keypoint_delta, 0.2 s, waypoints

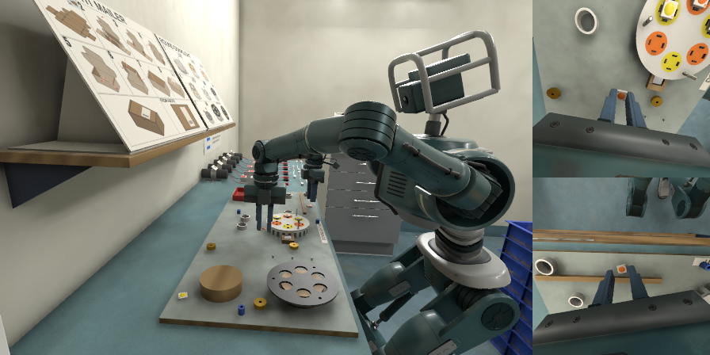R 188 340 1034, 0 100 1, 20 1 -98, 26. L 5 323 717, 0 100 -1, 100 0 -7, 17. Base. Camera 392, 1 25 97, 100 -3 0

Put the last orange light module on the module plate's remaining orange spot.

R500500500 L521491544494500501508500499 B500500500
